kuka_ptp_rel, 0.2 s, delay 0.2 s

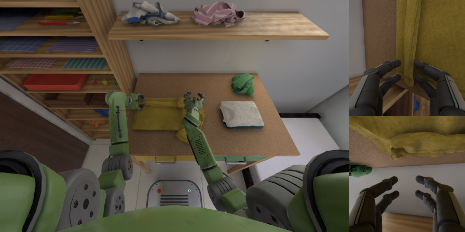R joints -21 -17 33 91 -27 -57 -31, 624 -123 908, 92 -19 -34, 20 98 0, 37, tips 18 -26 147, 18 26 147, -18 26 146, -18 -26 147. L joints 11 -5 41 74 46 -93 15, 632 224 844, 57 -20 -79, -81 0 -58, 26, tips 19 21 147, 18 -20 146, -18 -21 147, -18 21 147. Torso joints 667. Base. Head 0 57. Camera 102 0 1500, 54 0 -84, 0 -100 0

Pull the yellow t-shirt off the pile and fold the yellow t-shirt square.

R: PTP_REL {A1 0.32, A2 -1.10, A3 4.28, A4 1.42, A5 8.81, A6 -8.68, A7 -3.33}
R: GRIP(52.2)
L: PTP_REL {A1 0.07, A2 -0.56, A3 2.20, A4 -1.26, A5 2.15, A6 -5.94, A7 3.79}
L: GRIP(27.7)
